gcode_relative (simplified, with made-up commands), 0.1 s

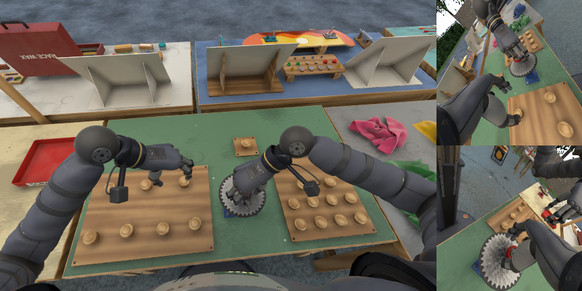R 323 -104 169, 0 0 -100, -27 96 0, 46, tips 15 16 124, 24 77 125, 6 77 125, -10 40 66, -22 39 59. L 367 100 223, 0 0 -100, -29 96 0, 60, tips 15 -9 124, 24 -84 125, 6 -84 125, -10 -41 66, -21 -39 60. Base. Head -5 55. Camera 122 -5 720, 57 -5 -82, -8 -100 0

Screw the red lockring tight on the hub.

T1 G91 G1 X12.2 Y3.0 Z0.8 A0.0 B0.0 C0.0 S45.9
T2 G91 G1 X0.0 Y0.0 Z0.0 A0.0 B0.0 C0.0 S60.2
